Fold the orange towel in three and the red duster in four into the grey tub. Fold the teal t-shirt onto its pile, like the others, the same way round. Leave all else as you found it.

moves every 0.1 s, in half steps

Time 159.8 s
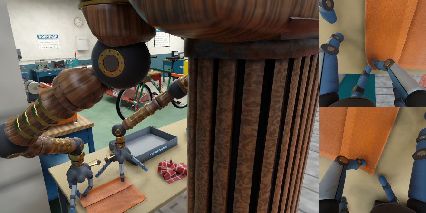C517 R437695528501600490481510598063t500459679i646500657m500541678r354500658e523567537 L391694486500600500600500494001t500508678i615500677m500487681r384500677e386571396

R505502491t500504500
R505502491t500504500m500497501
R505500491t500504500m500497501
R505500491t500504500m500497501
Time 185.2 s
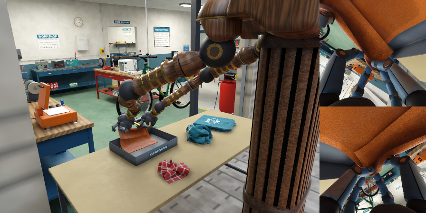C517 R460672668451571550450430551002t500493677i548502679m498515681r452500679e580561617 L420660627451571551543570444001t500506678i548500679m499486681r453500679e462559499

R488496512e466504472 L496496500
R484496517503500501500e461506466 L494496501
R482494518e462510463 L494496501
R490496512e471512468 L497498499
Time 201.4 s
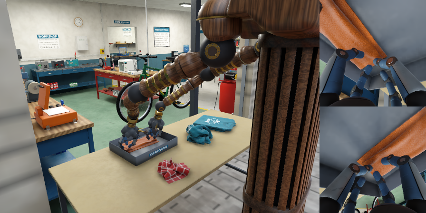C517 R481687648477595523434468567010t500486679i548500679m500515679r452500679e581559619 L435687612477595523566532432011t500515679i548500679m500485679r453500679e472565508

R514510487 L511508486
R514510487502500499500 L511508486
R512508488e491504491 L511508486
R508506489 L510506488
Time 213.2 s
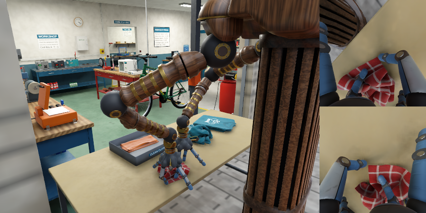C517 R530696563498600497457497410055t500463678i646500658m500537679r354500658e589561622 L510696518502600502427503432055t500537678i645500658m500462679r354500658e452563456

Lt500501501
hold
Rt500499501
Rt500502501m500497500 Lt500498500m500503500
Rt500504501m500495500 Lt500496500m500505500
Rt500505500m500495500 Lt500495500
Rt500506500m500495500 Lt500496500m500505500
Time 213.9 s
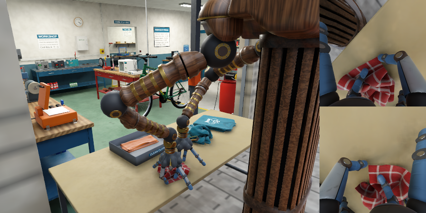C517 R530696563499600498457497410048t500466679i646500658m500534679r354500658e589561622 L510696518502600501427502432048t500534678i645500658m500466679r354500658e452563456

Rt500505500m500495500 Lt500496500m500505500
Rt500505500m500495500 Lt500496500m500505500
Rt500505500m500495500 Lt500496501m500505500
Rt500504500m500494500 Lt500496501m500505500
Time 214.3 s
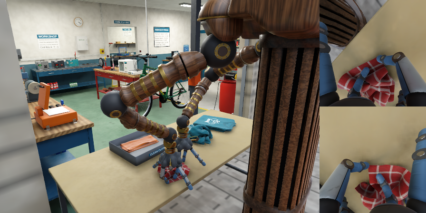C517 R530696563499600497457497410036t500473678i646500658m500528679r354500658e589561622 L510696518502600502427503432038t500529678i645500658m500472679r354500658e452563456

Rt500504501m500494500 Lt500496500m500505500
Rt500504501m500494500 L504504500t500495500m500505500
Rt500504500m500494499 Lt500495500m500506500
Rt500505500m500494500 Lm500506500
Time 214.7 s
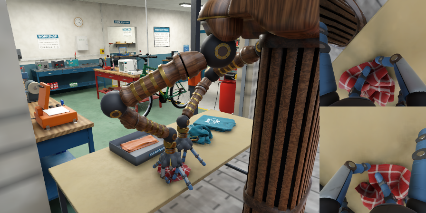C517 R530696563498600497457497410024t500478679i646500658m500521679r354500658e589561623 L510696518502600502427503432026t500523678i645500658m500477679r354500658e452563456

R501504497t500505500m500494500 Lt500496501m500506500
R501504497t500504500m500495500 Lt500496500m500506499
Rt500504501m500494500 L502504499t500496500m500506499
Rt500504501m500495500 Lt500495500m500506500
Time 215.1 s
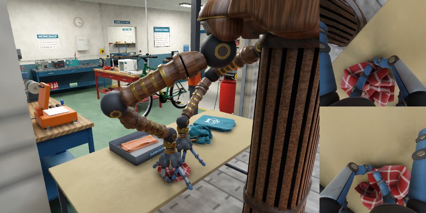C517 R530696563498600497457497410011t500484678i646500658m500514679r354500658e589561622 L510696518502600502427503432013t500517678i645500658m500484679r354500658e452563456

R504506498t500504500m500495500 Lm500505500
R504506498t500505500m500495500 L504504500t500497501m500505500
R504504498t500504500m500495500 Lt500496501m500505500
Rt500504500m500495502 Lt500496501m500505500
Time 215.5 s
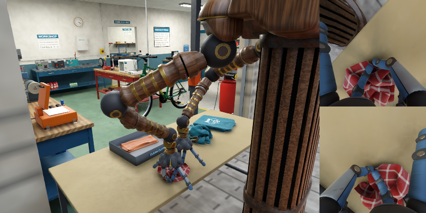C517 R530696563498600497457496410000t500490679i646500658m500509679r354500658e589561623 L510696518502600502427503432002t500512679i645500658m500490679r354500658e452563456

Rt500505500m500495502 Lt500496500m500506501
Rt500503499m500497498 Lt500494500m500507501
Rt500515491i498500502m500481488r502500502 Lt500492495i499500501m500512493r501500501
R504506503t500525483i495500505m500464476r506500505 L502508499t500479487i494500505m500528481r505500504
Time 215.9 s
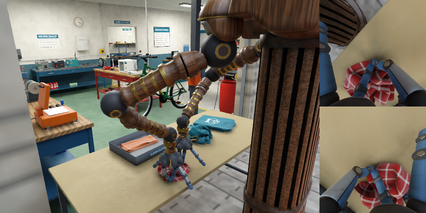C517 R530696562498600496457496410000t500491680i646500658m500505680r354500658e590561623 L510696518502600502427503432000t500512682i645500658m499493682r354500658e451563456

Rt500532477i491500508m500454465r508500507 L501506497t500467477i492500506m501546466r507500506
Rt500531477i491500507m500454464r508500506 Lt500466476i492500506m501549463r508500506
Ri492500506m500455463r508500506 Li492500506r508500506
Ri492500506m500455463r508500506 Li492500505r508500506
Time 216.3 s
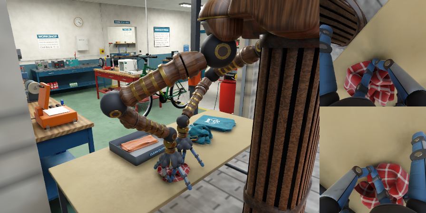C517 R530696562498600496457496410000t500491680i636500666m500503681r364500666e590561623 L510696518502600502427503432000t500512681i636500665m498495682r363500665e451563456

Ri492500505r508500505 Li492500505m502547462r508500505
Ri492500505r508500505 Lt500465475i492500505r508500505
R504504500i495500503r506500504 L502504499i492500505r508500505
Ri494500503r507500504 Li493500504r508500505
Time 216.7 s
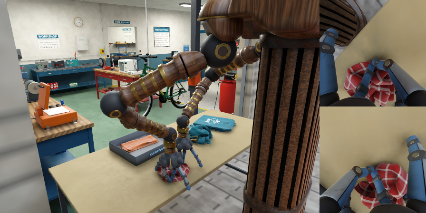C517 R530696562498600496457496410000t500491680i627500672m500503681r373500672e590561623 L510696518503600502427503432000t500512681i627500671m498495682r372500671e451563456

Li492500504r509500505
Ri495500502r503500501 Li493500504
Ri495500502r503500501 Li494500503r505500502
Ri495500502r503500501 Li496500502r504500502
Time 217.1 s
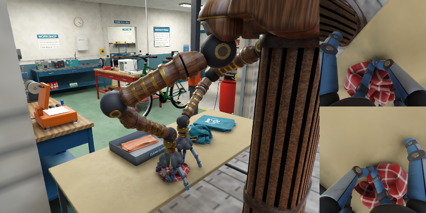C517 R530696562498600496457496410000t500491680i620500675m500503681r379500675e590561623 L510696518503600502427503432000t500512681i618500676m498495682r381500676e451563456

Ri495500502r505500502 Lr504500501
Rr505500502
R503506501 Li499500501
hold
L502506499
R503504501
L502504499
hold
R504506500
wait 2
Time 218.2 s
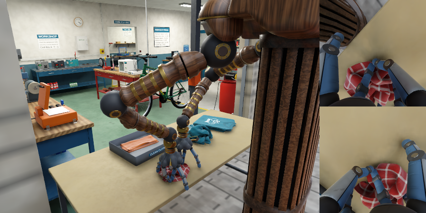C517 R530696562498600496457496410000t500491680i616500677m500503681r384500677e590561623 L510696518502600502427503432000t500512681i616500677m498495682r385500677e451563456

hold
R503490501 L502490499
R503476501 L502476499
R503466501 L502466499
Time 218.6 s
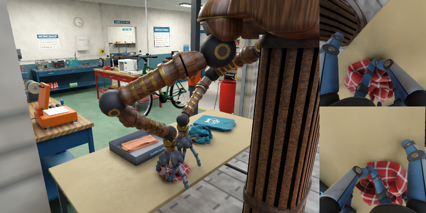C517 R530693563498600497457496410000t500491680i616500677m500503681r384500677e590560624 L510692518503600502427503432000t500511681i616500677m498494682r385500677e451562455

R504464500 L504464498
R504466500 L502466499m502548461
R504468498 L503468501
R502480499t500520488i504500498m500477480r496500498 L503480501
